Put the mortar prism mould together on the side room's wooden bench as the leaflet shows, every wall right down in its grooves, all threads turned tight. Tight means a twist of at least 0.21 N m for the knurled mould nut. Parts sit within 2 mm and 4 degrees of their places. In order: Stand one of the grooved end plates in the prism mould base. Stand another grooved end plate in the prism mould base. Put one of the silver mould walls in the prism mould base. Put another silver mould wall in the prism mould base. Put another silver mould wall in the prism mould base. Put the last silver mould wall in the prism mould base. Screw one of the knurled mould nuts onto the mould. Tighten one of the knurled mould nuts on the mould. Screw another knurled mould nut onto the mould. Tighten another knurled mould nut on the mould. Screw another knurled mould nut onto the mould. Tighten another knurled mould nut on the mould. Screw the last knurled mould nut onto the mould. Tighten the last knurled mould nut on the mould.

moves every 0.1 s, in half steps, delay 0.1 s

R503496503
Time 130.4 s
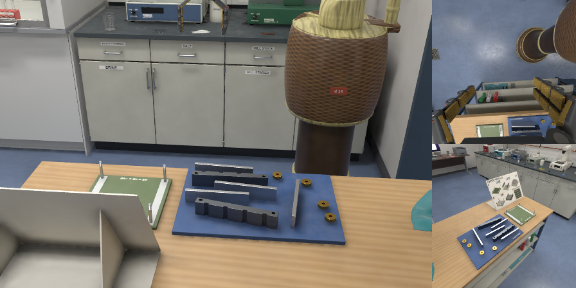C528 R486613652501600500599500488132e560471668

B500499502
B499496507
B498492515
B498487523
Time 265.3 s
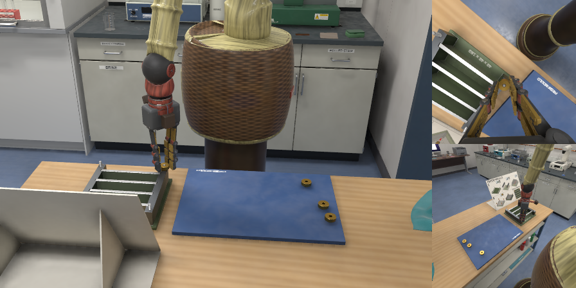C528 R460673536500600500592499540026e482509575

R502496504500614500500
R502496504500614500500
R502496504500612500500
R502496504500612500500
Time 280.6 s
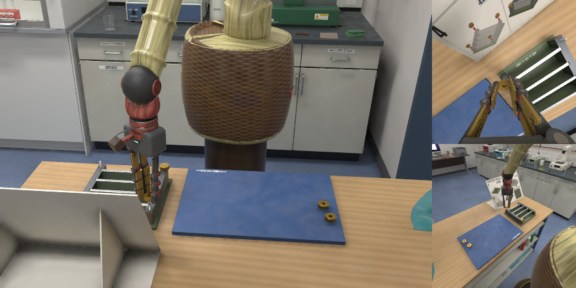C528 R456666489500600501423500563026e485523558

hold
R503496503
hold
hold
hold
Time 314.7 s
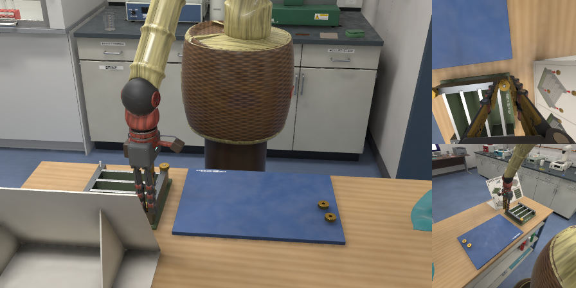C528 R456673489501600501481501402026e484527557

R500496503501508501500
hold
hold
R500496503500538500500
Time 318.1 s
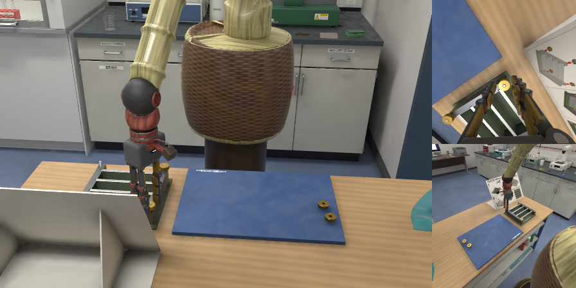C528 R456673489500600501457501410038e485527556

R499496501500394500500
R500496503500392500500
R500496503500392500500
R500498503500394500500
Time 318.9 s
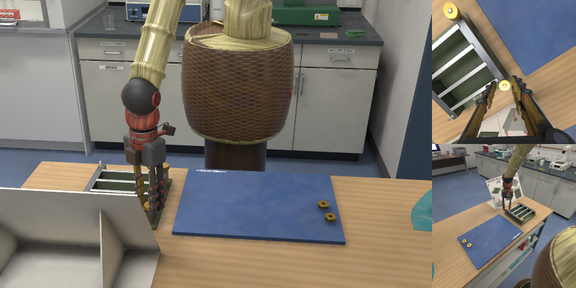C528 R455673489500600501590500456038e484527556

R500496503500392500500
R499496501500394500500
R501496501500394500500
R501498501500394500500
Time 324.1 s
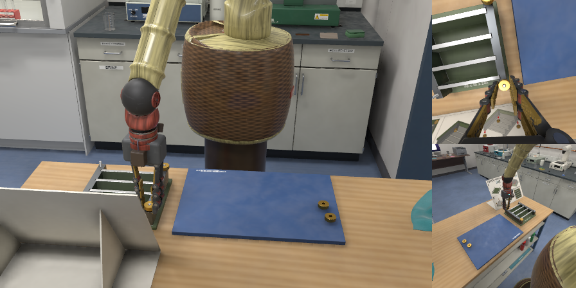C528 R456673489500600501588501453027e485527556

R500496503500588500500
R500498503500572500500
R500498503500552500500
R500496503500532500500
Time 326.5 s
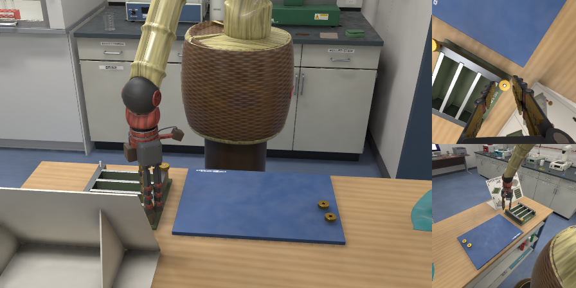C528 R456670489500600501546501411042e485525557

R571466510500476500500
R597478514500468500500
R608490514500464500500
R613498515501464499500
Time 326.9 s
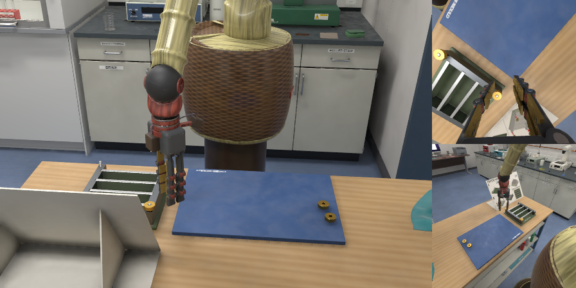C528 R474666492499600500564501423046e495518558

R613498515501464499500
R611496513501464499500
R611498516501462499500
R610496515499462499500
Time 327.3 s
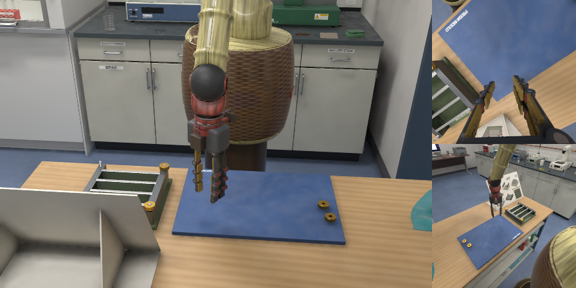C528 R498666495499600501582501443046e509514558

R610496518499464499500
R610496518500464497500
R610496515501464499500
R610498515501464499500
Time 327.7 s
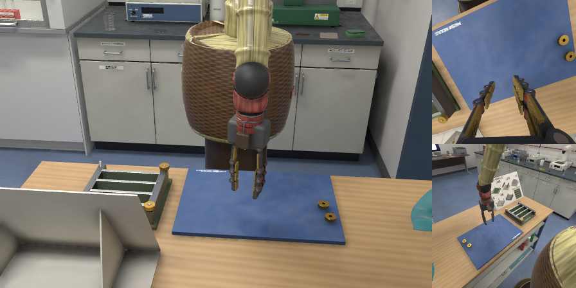C528 R524666498499600501595501470046e522511559

R610498515500464497500
R609498516500462497500
R609498516500462497500
R606500517500464497500
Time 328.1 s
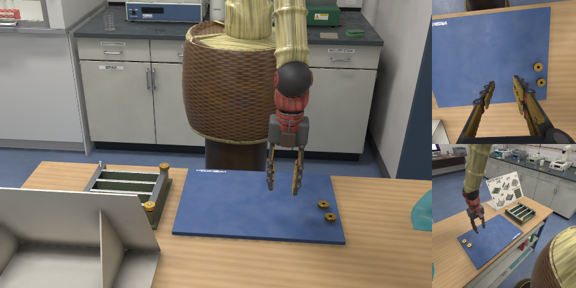C528 R547666501499600501600501497046e536511561

R597506514500464497500
R583514512500464500500
R569520510500464500500
R549526509500462497500
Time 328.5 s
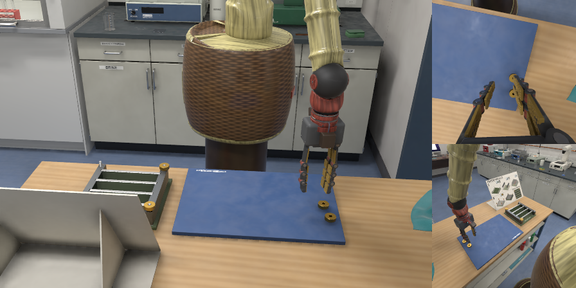C528 R563670504498600501598501520046e547514561

R530526505500464497500
R512522505500476497500
R503512503499488499500
R499506504
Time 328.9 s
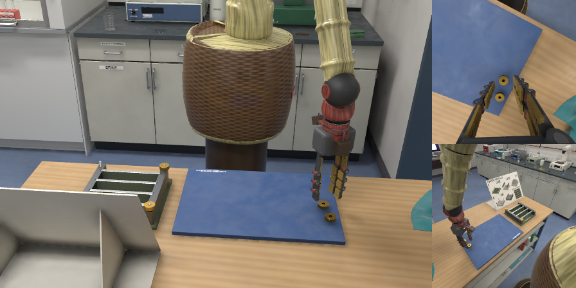C528 R567675504499600501592500538046e550518560

hold
hold
hold
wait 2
R496494502
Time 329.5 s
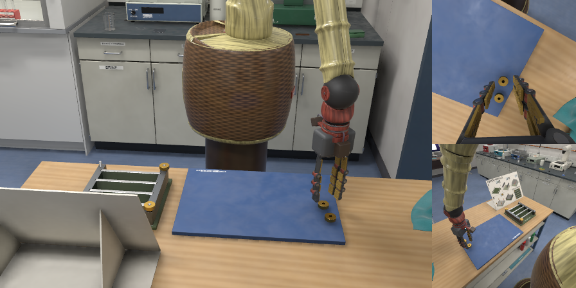C528 R567675504499600500592500538046e550518560

hold
R497496503
hold
hold
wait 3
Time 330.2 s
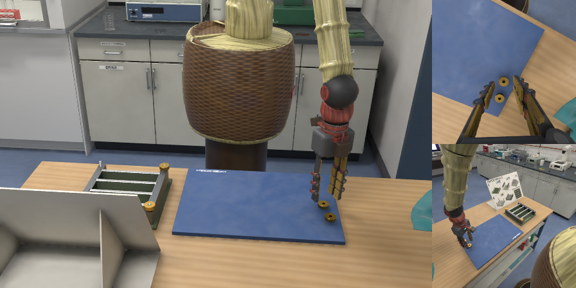C528 R567675504500600500592500538046e550518560

R499506501
R496516502
R497524503
R499522501
R500518503
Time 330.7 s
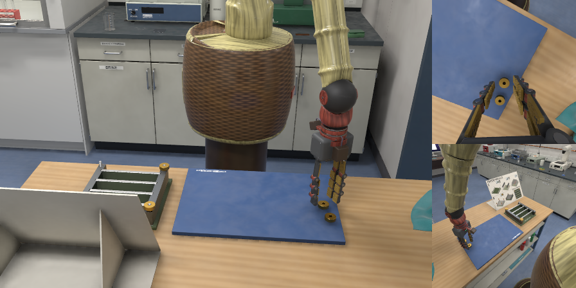C528 R567679504500600501592500538046e550522558

R499510501
hold
hold
R499496504500500500460
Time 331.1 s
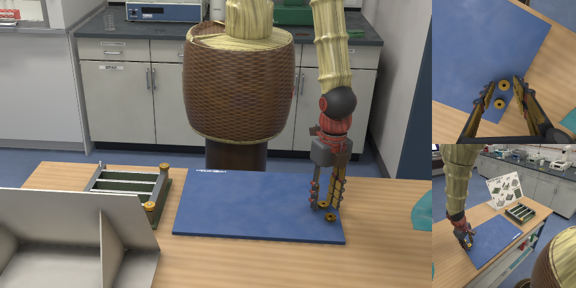C528 R567682504500600500592500538046e550523557

R499496504500500500460
R499496501500500500460
R499496501
R499496501500500500460
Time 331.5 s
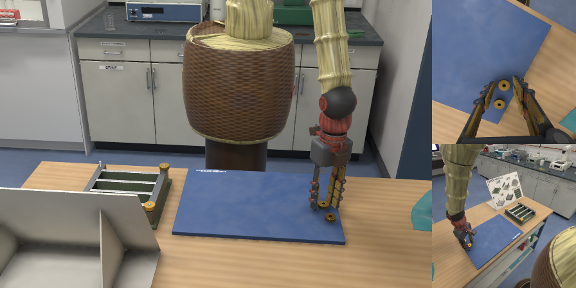C528 R567682504499600501592500538035e550523557

R499496504500500500461
hold
hold
R499496501
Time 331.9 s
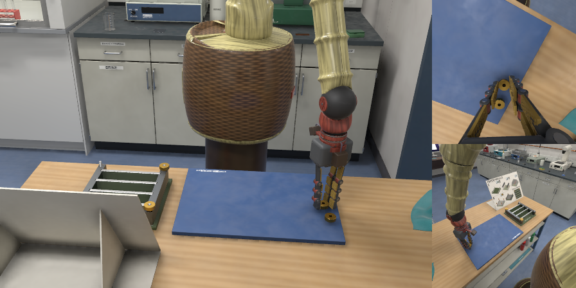C528 R567682504499600501592500538026e551523557

hold
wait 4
R499482501
R497464503499498499500
R492432503499496499500
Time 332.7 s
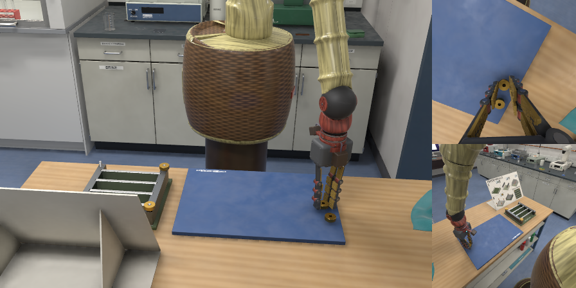C528 R567680504499600501592500538026e550521558

R482412508500492500500
R454412513501482501500
R423432523503474500500
R399462526503470500500
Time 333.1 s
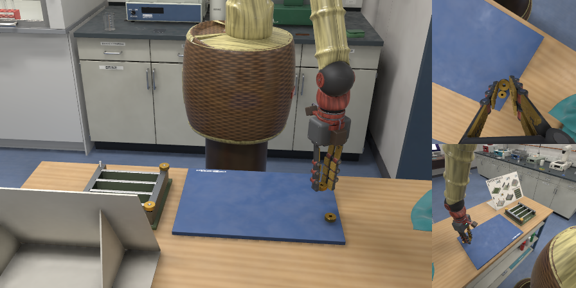C528 R558663506500600500587500549026e543507565

R390484528500468500500
R386498529501468501500
R387498531500468503500
R387496531500468503500
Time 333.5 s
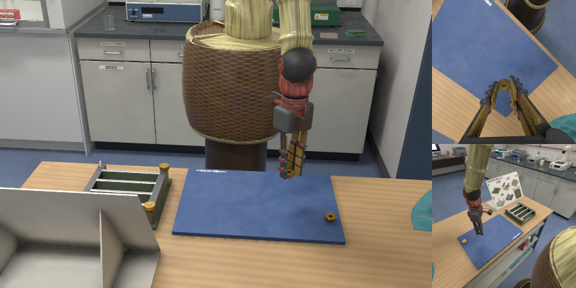C528 R537661511501600501575499566026e530503567

R386496532499468501500
R384498531499468501500
R386500532501468501500
R386498529500470503500
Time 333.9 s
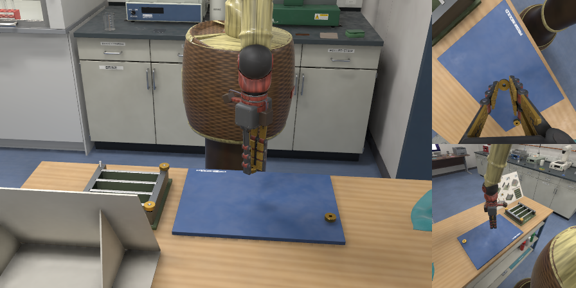C528 R511661517501600500555499583026e515501569

R386496529500470503500
R387496531500468503500
R387496531500468503500
R386498529499468501500
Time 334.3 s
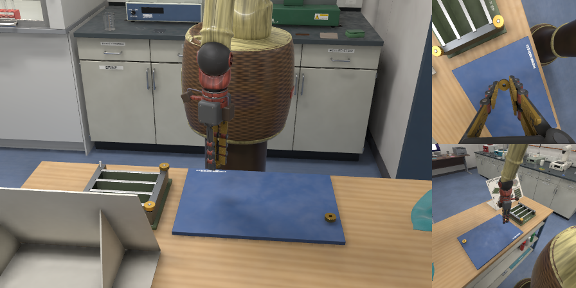C528 R487661523501600500535499594026e501501572

R384498531499468501500
R384498531501468501500
R386498529500470503500
R387496528500470503500
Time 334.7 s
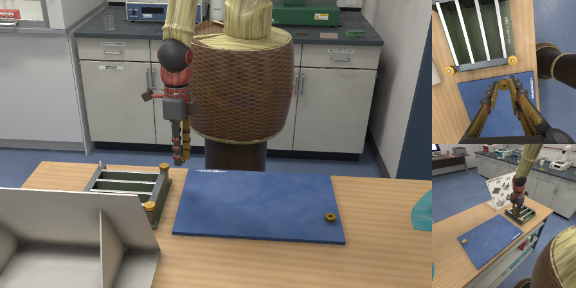C528 R466661528501600500516499599026e487502576

R387498531500468503500
R387498531500468503500
R388498529500468503500
R391496529500468503500
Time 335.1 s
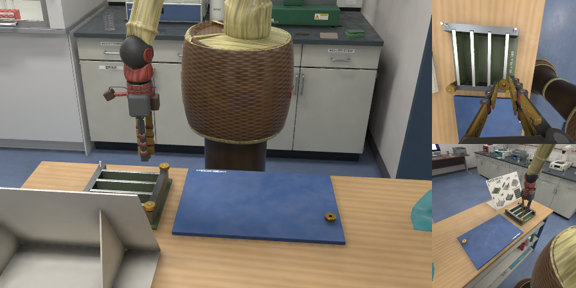C528 R440661534501600500490500600026e474505581

R397496526501468501500
R411500525501468501500
R423504520500470503500
R443510516499470501500
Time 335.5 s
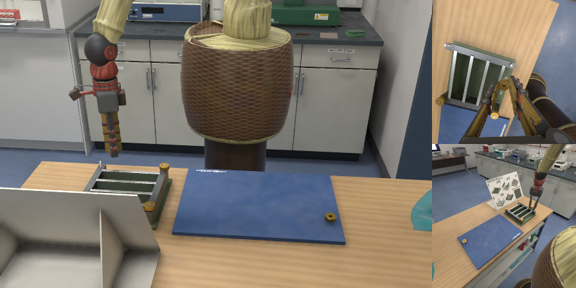C528 R422662538501600501470500595026e463509585

R461514511499470501500
R478514507500478503500
R492512503500488503500
hold
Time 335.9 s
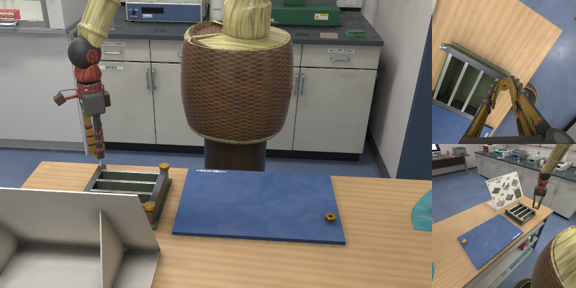C528 R414666540501600501453500588026e459513585

R501498501
hold
hold
hold
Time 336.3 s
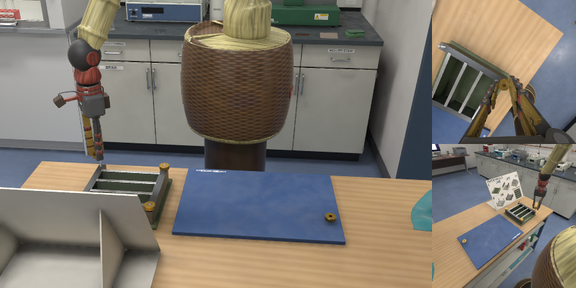C528 R414666540500600500453500588026e459513585

hold
R507498501
hold
hold
hold
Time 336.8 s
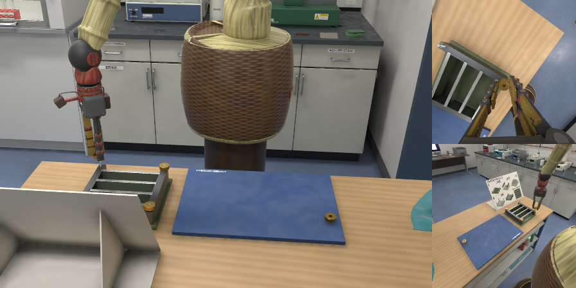C528 R414666540500600500453500588026e459513585

hold
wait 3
R504500501
R506504503
R506506503
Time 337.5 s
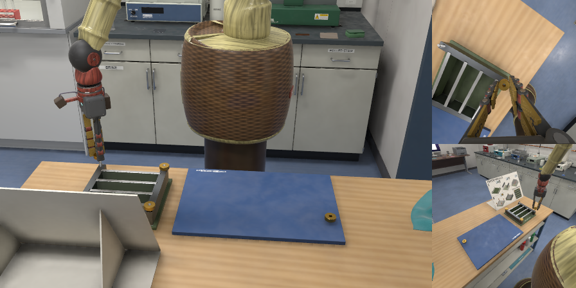C528 R414667540500600500453500588026e459514584

R504506501
R503504500
R501504501
R501504501
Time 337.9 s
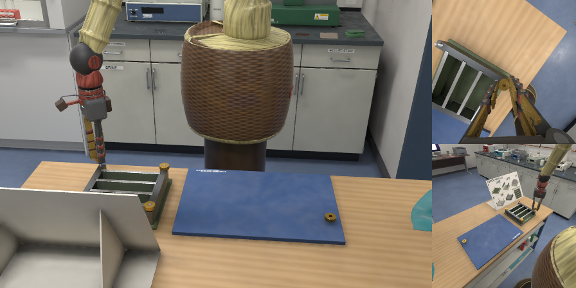C528 R414669540500600501453500588026e459515584

R503506503
hold
hold
hold
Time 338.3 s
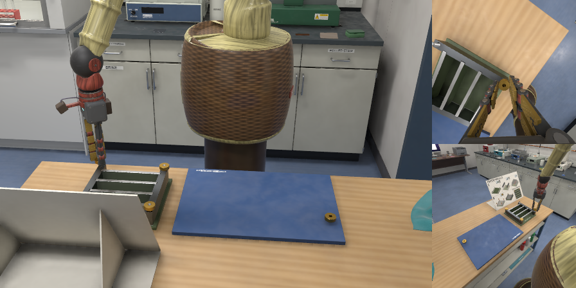C528 R415670540500600500453500588026e459516584

hold
hold
R503500500
R503504500
R501506501
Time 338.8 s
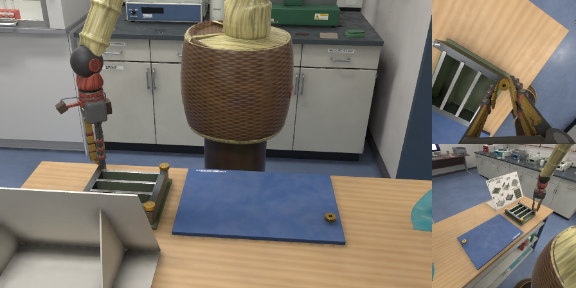C528 R415671540500600501453499588026e458516583

R501504501500506500500
R500502500500544500500
R500502500500586500500
R500502500500610500500
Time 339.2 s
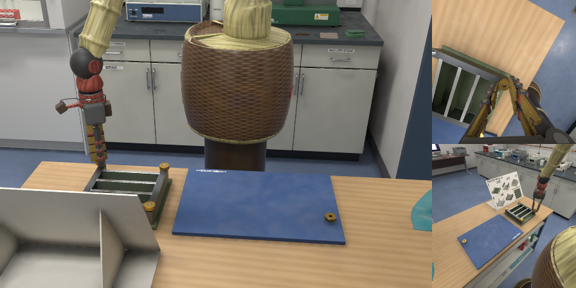C528 R415671540501600501491499600026e458517583

R500502500501614501500
R500502500501614501500
R500502500500612503500
R500502500499614501500
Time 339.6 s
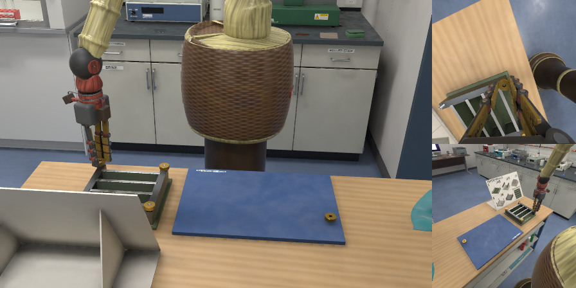C528 R415671540501600501559499581026e458517583

R500502500499614501500
R500502500499614501500
R500502500500612503500
R500502500501614501500
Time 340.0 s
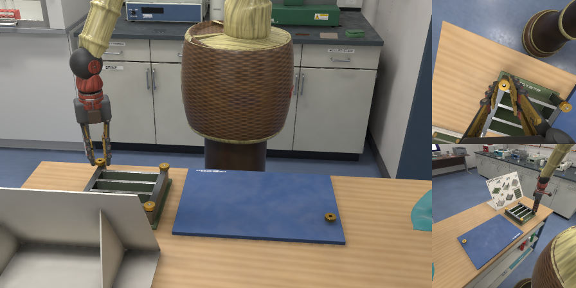C528 R414671540501600501599499513026e458517583

R499502501500614500500
R500502503499614501500
R500502503499614501500
R501502501500614503500
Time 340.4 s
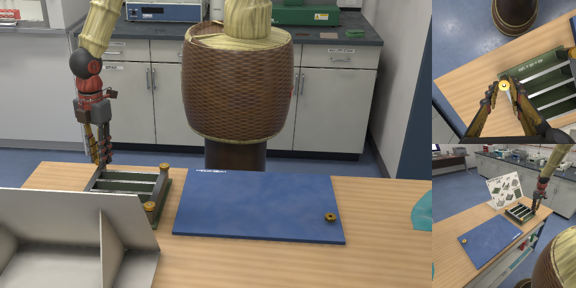C528 R414671540501600501570500429026e458517583

R501502501500614503500
R501502501501612501500
R501502501500612500500
R501502501499614501500
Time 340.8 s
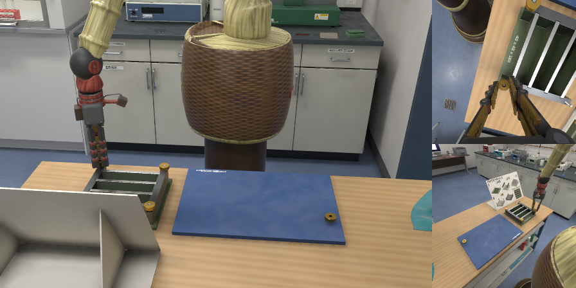C528 R415671540501600501507501400026e458517583

R501502501500614503500
R501502501501614501500
R501502501500614500500
R501502501500614500500
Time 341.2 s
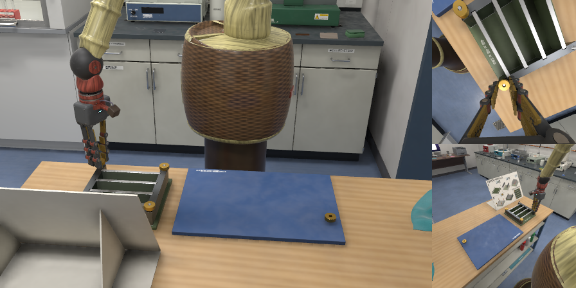C528 R415671540501600501432501427026e458517583

R501502501500614500500
R501502501501614501500
R503502500501612501500
R503502500500612503500
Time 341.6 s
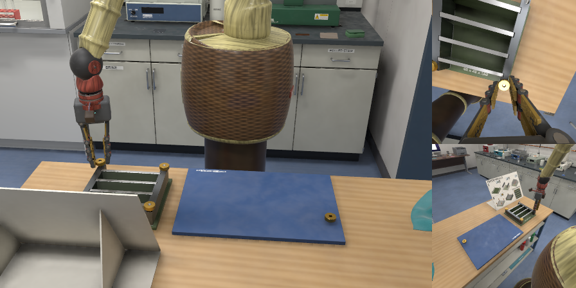C528 R415672540501600501400501500026e458517583

R503502500499608501512
R501500501499574501500
R501500501500534500500
R501498501500510500500
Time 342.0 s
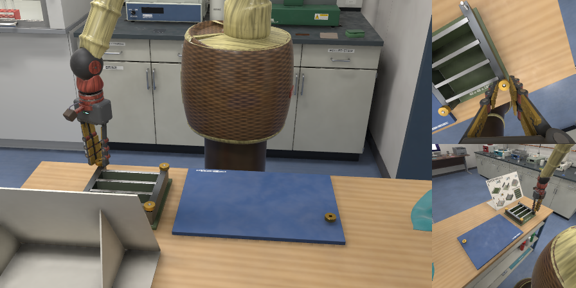C528 R415672540501600501414500551027e458517583

hold
hold
hold
R504496501
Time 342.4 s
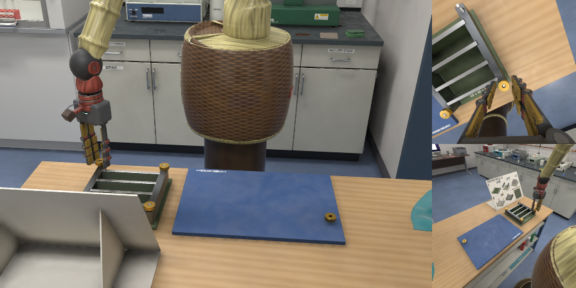C528 R415672540501600501414500552038e458517583

hold
hold
hold
R503496503500456500500
R503496503500410500500
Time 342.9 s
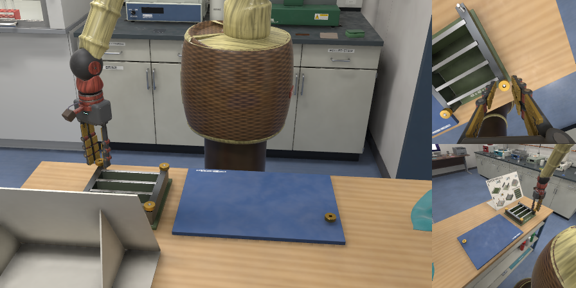C528 R415672540501600501409500542038e458517583

R503496503500388500500
R503496503500388500500
R503496503499388499500
R501496501499386499500
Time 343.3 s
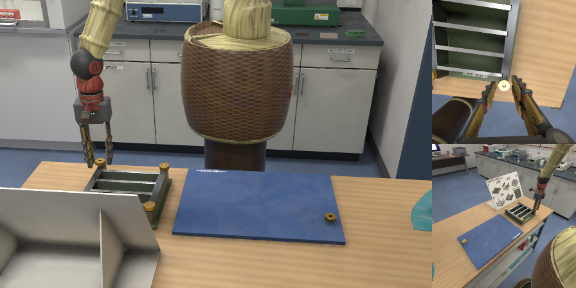C528 R415672540500600501404501472038e458517583

R501496501500386500500
R501496501500388500500
R501496501500388500500
R501496501499388499500
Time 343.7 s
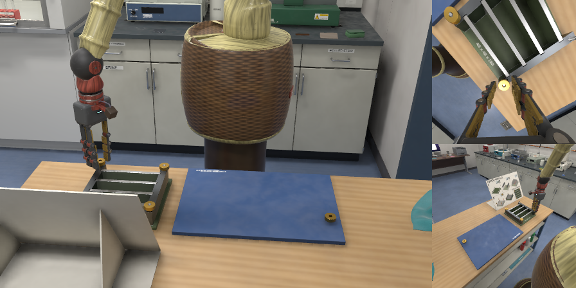C528 R415672540501600501455501411038e458517583

R503496503499386499500
R500496503500386500500
R501496501499388501500
R501498501500388500500
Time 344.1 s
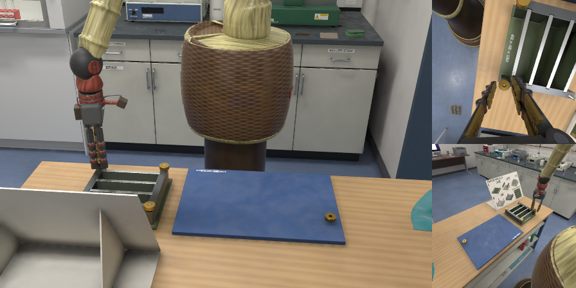C528 R414671540501600501545500411038e458517583

R501498501500388500500
R501496501500388500500
R503496500500388500500
R503496500500386500500
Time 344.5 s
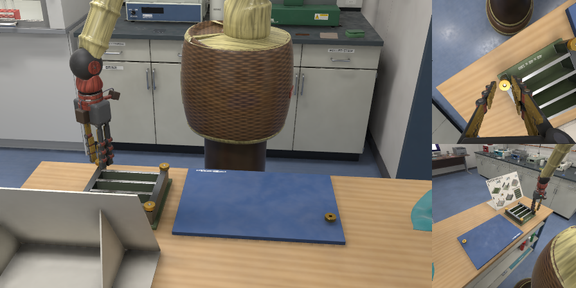C528 R414672541501600501592500462038e458517583

R503496500500386500500
R501496501500388500500
R501496501499388499500
R503496500499386499500
